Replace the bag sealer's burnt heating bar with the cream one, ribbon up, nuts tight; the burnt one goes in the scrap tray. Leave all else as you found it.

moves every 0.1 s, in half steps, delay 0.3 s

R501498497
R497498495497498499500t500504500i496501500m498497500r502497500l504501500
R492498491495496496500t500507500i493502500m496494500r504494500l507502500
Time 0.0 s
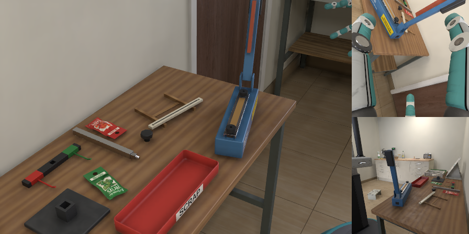C533 R630630574407529477479511597158t500410647i585472647m553573647r447573647l415472647e680517551

R482500485490494490500t500510500i491503500m494492500r506492500l509503500
R473500476482492485500t500510500i491503500m494492500r506492500l509503500
R465500467474488478500t500509500i490503500m494492500r506492500l510503500
R458500457469486469500t500506500i490504500m494491500r506491500l510504500
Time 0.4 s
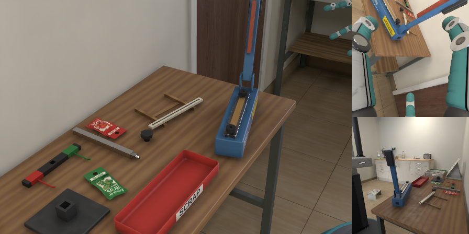C533 R629630573408531474477515596153t500416647i580474647m550568647r450568647l420474647e679517551

R454500450467486461500t500505500i490504500m494491500r506491500l510504500
R453500444468486456500t500505500i490504500m494491500r506491500l510504500
R454502443471486452500t500506500i490503500m493491500r507491500l510503500
R457502444474490450500t500507500i489503500m493491500r507491500l511503500
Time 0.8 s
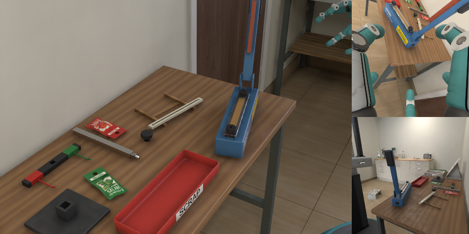C533 R620630565419541459474539589128t500426647i568478647m542558647r458558647l432478647e671513548

R462502445481494449500t500508500i489503500m493491500r507491500l511503500
R468502447485496449500t500509500i489503500m493491500r507491500l511503500
R470502450489498449500t500509500i489504500m493491500r507491500l511504500
R471502452492500449500t500509500i489504500m493491500r507491500l511504500
